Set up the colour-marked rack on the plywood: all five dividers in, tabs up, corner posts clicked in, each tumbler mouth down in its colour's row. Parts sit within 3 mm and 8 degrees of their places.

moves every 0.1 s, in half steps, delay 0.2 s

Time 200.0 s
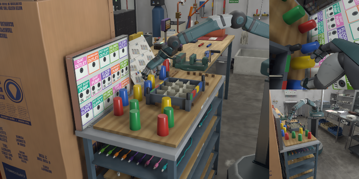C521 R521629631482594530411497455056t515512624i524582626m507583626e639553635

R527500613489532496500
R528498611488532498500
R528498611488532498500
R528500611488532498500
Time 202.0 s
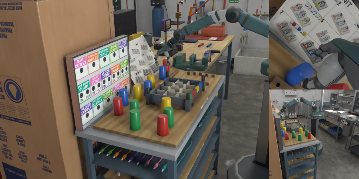C521 R546636718500600500411500545056t515511624i524583626m507583625e647552671

R500526500
R501516498
hold
hold
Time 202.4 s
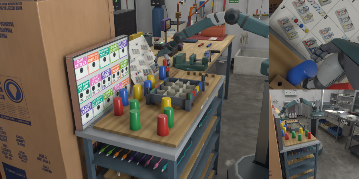C521 R546642718500600500411500545056t515511624i524583626m507583625e646555672

Rt500506501i500496500m500495500
Rt500506501
Rt500505500i500495500m500495500
Rt500504500i500494500m500495500
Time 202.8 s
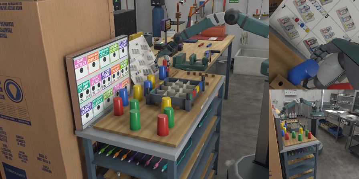C521 R546642718500600500411500545051t515514625i524581626m507580626e646555672

Rt500504500i500494500m500494500
Rt500504500i500494500m500494500
Rt500502499i500498499m500499499
Rt500506499i499497499m499499499
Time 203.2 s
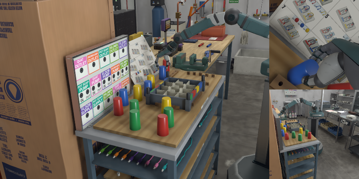C521 R546642718500600500411500545041t515518625i524574626m507574626e646555672

Rt500511498i499496499m499497499
Rt501512498i499495499m500495499
R500494500i500494499
R500470500m500495499
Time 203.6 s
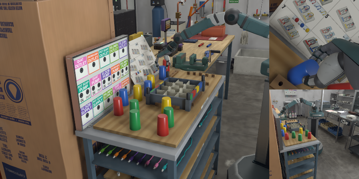C521 R546642718500600500411500545040t515519624i524574625m506574625e646555672

R504442495i499493499
R514422477500498500500
R527416458500494500500
R538428437500492500500
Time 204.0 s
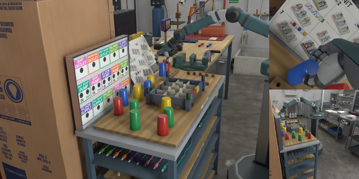C521 R547632716500600500410500544039t515519624i524574625m506574625e649548670

R547448423500492500500
R550468414500490500500
R552482408499488497500
R555492405499488497500
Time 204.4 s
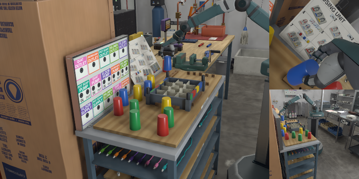C521 R555620703499600501408499539039t515519624i524574625m506574625e657535664

R555496405498488499500
R555498405498488499500
R553500404499486497500
R553502404501484498500
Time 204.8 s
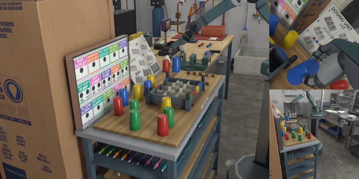C521 R568618680499600500405499530039t515519624i524574625m506574625e670521652

R553502404500484500500
R553502404498484499500
R552504408499484497500
R543512424499486497500
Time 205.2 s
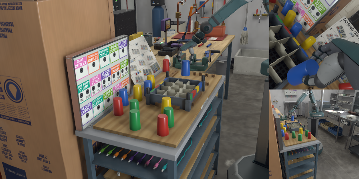C521 R578619663499600501402499520039t515519624i524574625m506574625e677516646

R529518444498490499500
R513514468
hold
hold
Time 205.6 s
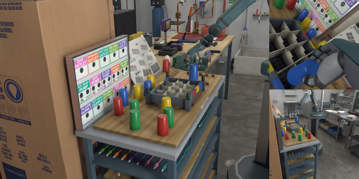C521 R587622648499600500401499511039t515519624i524574625m506574625e683513641

hold
R500526500
R498554499
R498572499
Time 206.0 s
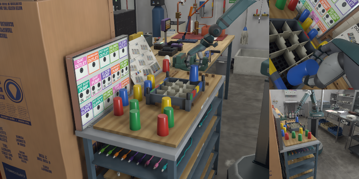C521 R587624648500600500401500511039t515519624i524574625m506574625e682513641

R500574500
R500560500
R500538500
R500518500
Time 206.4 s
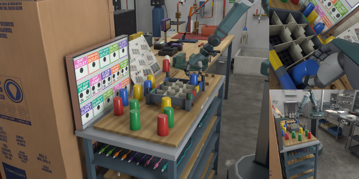C521 R586639648500600500401500511039t515519624i524574625m506574625e672519642

hold
hold
R500502500t500505499i500497499m500498499
Rt501500500i500499500m500499500
